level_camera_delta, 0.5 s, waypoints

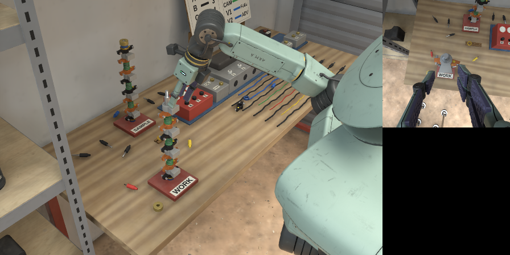R -33 599 923, -32 92 21, 56 0 83, 45. Base. Camera 1674, 0 61 79, 100 0 0

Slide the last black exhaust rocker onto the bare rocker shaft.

R500500500500500500500 B505478500
